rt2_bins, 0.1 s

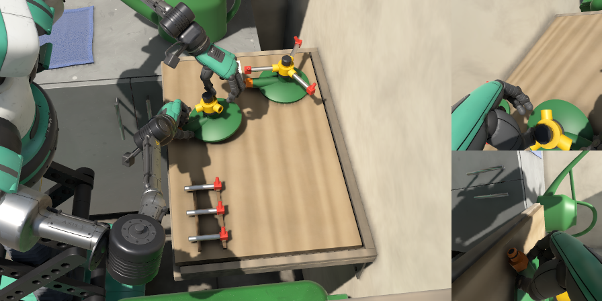R 405 144 39, 62 22 -75, -33 94 0, 9, tips 16 33 124, 15 69 125, 6 45 62, -10 43 56, -22 42 51. L 488 180 128, 0 0 -100, -95 32 0, 28, tips 13 -28 122, 23 -71 124, 6 -72 124, -10 -41 65, -21 -39 59. Base. Camera 436 -788 1191, 4 60 -80, 100 -6 1

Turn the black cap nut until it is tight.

0 128 128 128 128 128 128 255 128 128 128 128 128 128 128 128 128 128 128 128 128 128 128 131 130 131 128 128 128 136 128 129 127 128 128 128 128 128 128 128 128 128 127 128 128 128 128 128
